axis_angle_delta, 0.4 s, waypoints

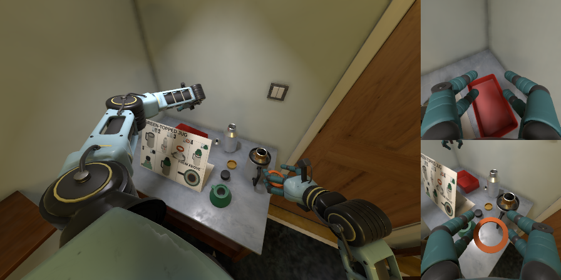R 449 48 316, 46 67 -58, 82 -57 0, 53, tips 19 -35 131, 19 34 131, -19 35 131, -19 -36 131. L 568 641 295, 20 74 -64, 97 -26 0, 44, tips 19 30 131, 19 -30 131, -19 -30 131, -19 30 131. Base. Head 40 45. Camera 116 55 733, 54 45 -71, 64 -76 0

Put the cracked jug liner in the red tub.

right position: 0.0 0.0 0.0; gripper: 5.3; thumb: 0.0 0.0 0.0; index: 0.0 0.0 0.0; middle: 0.0 -2.5 -0.6; ring: 0.0 2.5 -0.6
left position: 0.9 -11.0 -1.0; rotation: 0.00 0.01 -1.00 24.4; gripper: 7.3; thumb: 0.0 1.5 0.0; index: 0.0 -1.5 0.0; middle: 0.0 -1.5 0.0; ring: 0.0 1.6 0.0
base: 0.0 0.0 0.0
head: -0.1 0.0
